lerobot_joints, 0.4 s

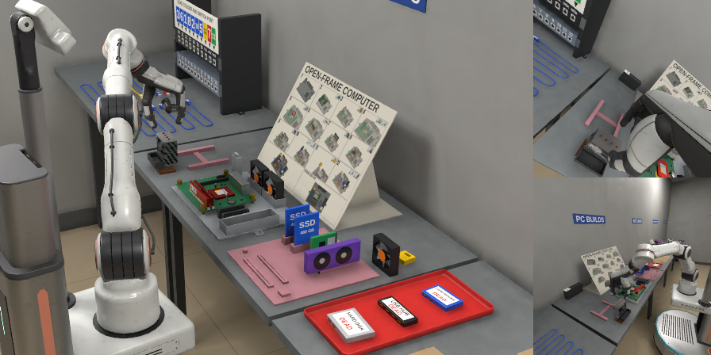R joints -64 39 48 -66 98 44, 483 601 960, 0 -1 -100, 99 -14 0, 37, tips 21 26 177, 22 107 178, 9 62 105, -14 57 94, -30 55 85. Torso joints 326. Base. Camera -586 -1582 1888, 50 76 -42, 83 -55 0
{"j1.pos": -64.4, "j2.pos": 39.4, "j3.pos": 48.0, "j4.pos": -65.8, "j5.pos": 98.4, "j6.pos": 44.2, "grip.pos": 27, "thumb_x.pos": 21.4, "thumb_y.pos": 25.9, "thumb_z.pos": 176.6, "index_x.pos": 21.6, "index_y.pos": 107.0, "index_z.pos": 178.4, "middle_x.pos": 8.8, "middle_y.pos": 61.9, "middle_z.pos": 105.2, "ring_x.pos": -13.8, "ring_y.pos": 56.8, "ring_z.pos": 93.8, "little_x.pos": -30.0, "little_y.pos": 55.2, "little_z.pos": 84.7, "t1.pos": 325.9, "forward.pos": 0.0, "left.pos": 0.0, "turn_left.pos": 0.0}

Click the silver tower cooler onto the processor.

{"j1.pos": -64.5, "j2.pos": 39.9, "j3.pos": 47.3, "j4.pos": -65.5, "j5.pos": 98.4, "j6.pos": 44.2, "grip.pos": 27, "thumb_x.pos": 21.6, "thumb_y.pos": 25.6, "thumb_z.pos": 176.5, "index_x.pos": 21.5, "index_y.pos": 107.0, "index_z.pos": 178.4, "middle_x.pos": 8.7, "middle_y.pos": 61.9, "middle_z.pos": 105.3, "ring_x.pos": -13.8, "ring_y.pos": 56.9, "ring_z.pos": 93.8, "little_x.pos": -29.7, "little_y.pos": 55.1, "little_z.pos": 84.7, "t1.pos": 325.9, "forward.pos": -0.1, "left.pos": 0.1, "turn_left.pos": 0.0}
